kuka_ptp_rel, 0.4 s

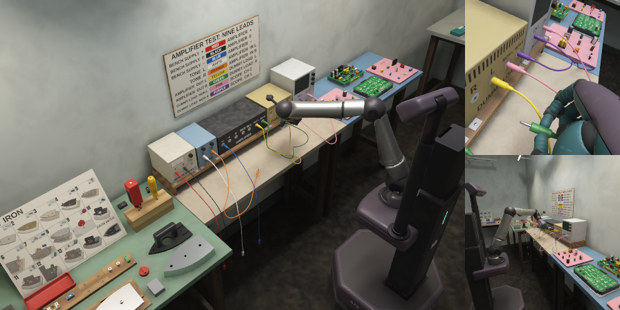R joints -16 28 21 70 -52 90 130, 598 139 919, 36 1 -93, 8 -100 2, 0, tips 18 35 106, 19 55 108, 7 45 63, -10 43 56, -22 42 51. Torso joints 416. Base. Camera -496 1310 2113, 60 -46 -65, -65 -76 -6

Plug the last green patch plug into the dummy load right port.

PTP_REL {A1 -0.94, A2 1.52, A3 -1.08, A4 -0.77, A5 -1.64, A6 0.47, A7 1.58}
GRIP(0.0)
